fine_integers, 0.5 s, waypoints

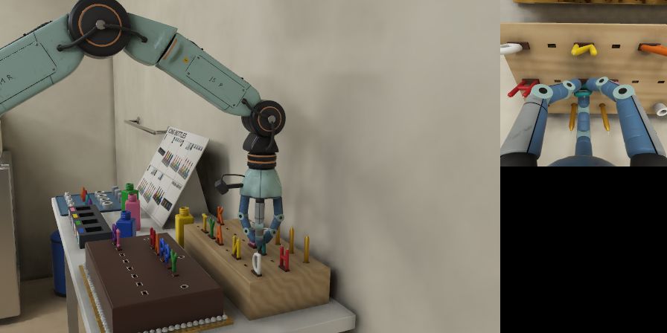R 608 -61 113, -1 0 -100, 49 87 -1, 10, tips 0 -13 147, 12 7 147, -12 7 147. Base. Camera 175 -924 433, 42 89 -17, 91 -42 2
60831,-6051,11282,-7862,-30345,53,1023,0,-1275,14650,1156,652,14668,-1151,671,14694,0,0,0

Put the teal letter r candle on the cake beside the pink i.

60882,-6063,14096,-7749,-30433,109,0,0,-1023,14439,601,397,14360,-486,258,14339,0,-12,-1
